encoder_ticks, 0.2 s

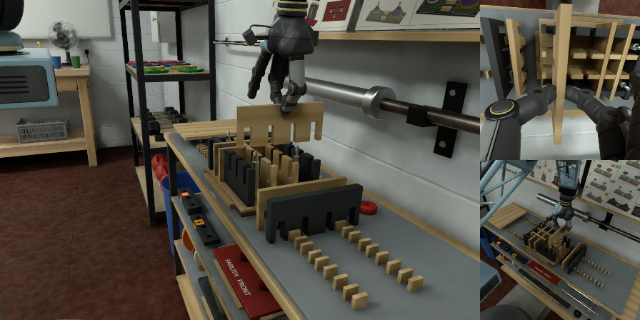R joints 59 40 54 117 -39 44 -67, 623 -160 253, 1 11 -99, 11 99 11, 5, tips 0 -15 175, 30 102 173, 0 13 177, -30 101 174. Torso joints 585. Camera 180 -799 389, 44 83 -33, 89 -46 1
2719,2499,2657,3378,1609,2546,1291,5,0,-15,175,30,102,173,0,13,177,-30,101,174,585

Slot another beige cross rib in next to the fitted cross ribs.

2651,2486,2645,3393,1612,2529,1355,0,0,12,160,30,100,174,0,-28,151,-30,100,174,585
